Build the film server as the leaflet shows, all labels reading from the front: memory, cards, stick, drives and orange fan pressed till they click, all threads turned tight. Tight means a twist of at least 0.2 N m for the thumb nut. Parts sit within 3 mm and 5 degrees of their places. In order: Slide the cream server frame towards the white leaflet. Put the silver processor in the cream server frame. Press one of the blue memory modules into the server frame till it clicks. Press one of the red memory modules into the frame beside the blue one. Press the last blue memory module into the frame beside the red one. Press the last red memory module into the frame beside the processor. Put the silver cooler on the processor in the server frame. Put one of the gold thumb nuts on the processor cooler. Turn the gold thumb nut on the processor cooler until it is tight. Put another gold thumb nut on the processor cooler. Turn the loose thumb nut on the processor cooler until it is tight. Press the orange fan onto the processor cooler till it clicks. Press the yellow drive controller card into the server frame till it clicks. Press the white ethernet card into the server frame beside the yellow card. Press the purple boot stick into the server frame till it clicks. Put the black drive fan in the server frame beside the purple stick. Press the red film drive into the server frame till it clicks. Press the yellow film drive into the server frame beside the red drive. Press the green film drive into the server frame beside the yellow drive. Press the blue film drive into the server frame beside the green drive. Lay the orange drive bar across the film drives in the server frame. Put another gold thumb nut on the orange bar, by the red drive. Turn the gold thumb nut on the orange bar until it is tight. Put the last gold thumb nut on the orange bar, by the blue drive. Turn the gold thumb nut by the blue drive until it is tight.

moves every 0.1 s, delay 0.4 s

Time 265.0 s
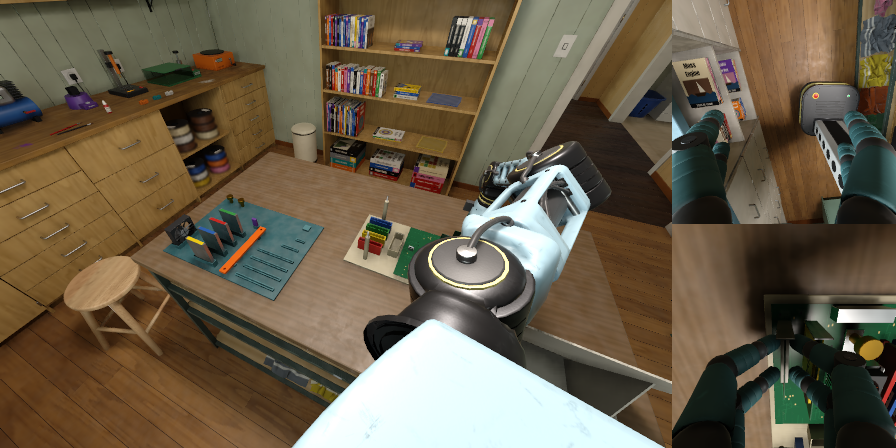C544 R607647387499600499458499409010t519488631i519514631m481513631r481487630e581555326 L399608192500600500558500582112t519566631i519434631m481434631r481566631e431556122 E445544

R494472500500502500500t500494500i500505500m500505500r500495500
R474472503500511500500t500492500i500506499m500507500r500493500
R450482507500520500500i500505499r500493500
R430493510500527500500i500503500r500495501
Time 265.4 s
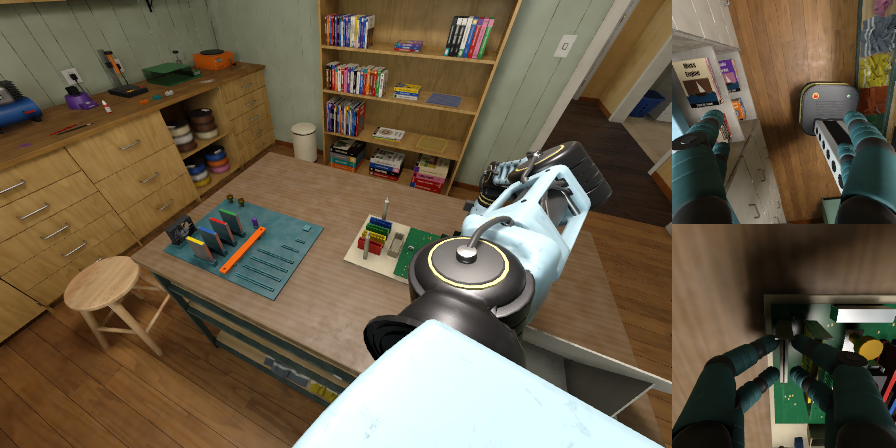C544 R607646387499600499458499409011t519487631i519515631m481514631r481488630e582554326 L399608192500600500558500582112t519566631i519434631m481434631r481566631e431556122 E445544

R422499511500530500500e493492507
R420502511500531500500
R420503511500532500500
R421504511500532500500
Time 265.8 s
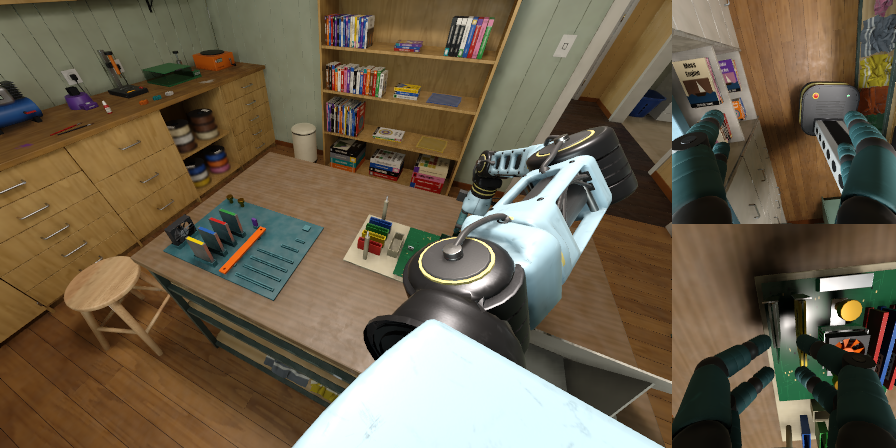C544 R594639390500600499442499419025t519480631i519520631m481520631r481481630e583547324 L399608192500600500558500582112t519566631i519434631m481434631r481566631e431556123 E445544

R420505511500532500500
R420505511501532501500
R420504510501532501500
R421504510501532501500
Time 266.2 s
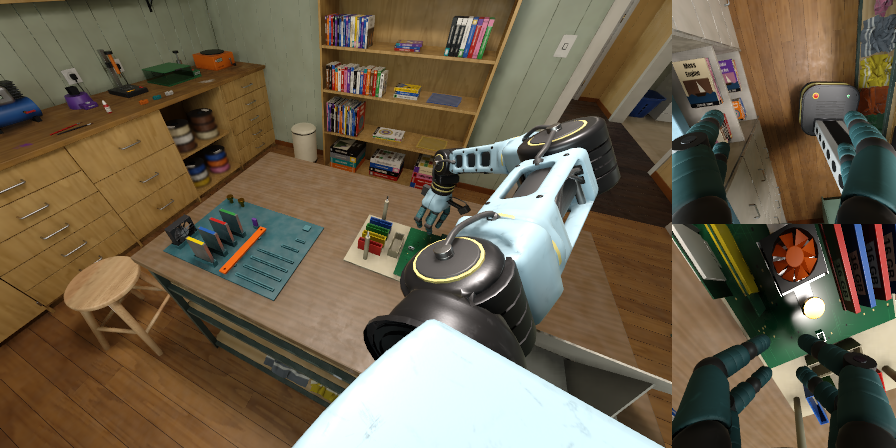C544 R568640394501600499417500444026t519479631i519521631m481520631r481480631e579547329 L399608192500600500558500582112t519566631i519434631m481434631r481566631e431556122 E445544

R421504510500532500500
R421504511500532500500
R421504511501532500500
R421504511501531500500
